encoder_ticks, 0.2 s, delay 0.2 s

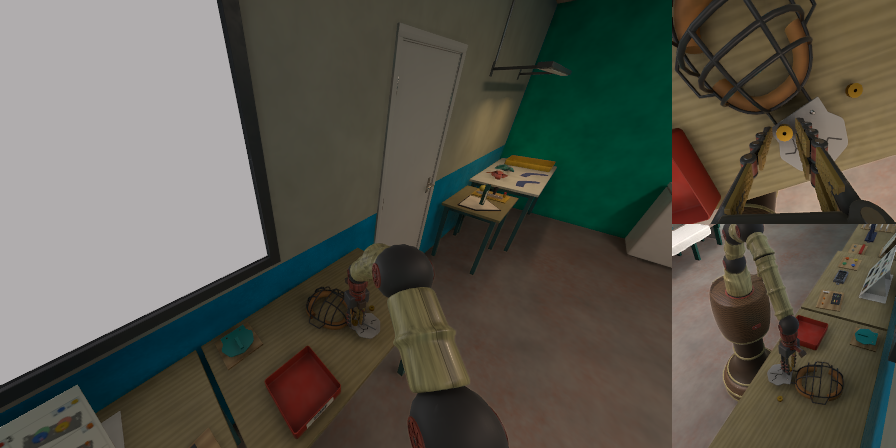R joints 6 26 31 81 1 41 162, 648 -61 910, 0 0 -100, 20 -98 -1, 38. Torso joints 255. Base. Camera 67 169 1770, 83 -21 -51, -24 -97 0
2115,2349,2397,2973,2054,2519,3891,38,255,0,0,2048

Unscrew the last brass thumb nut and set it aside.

2115,2349,2396,2972,2053,2520,3921,23,255,0,0,2048
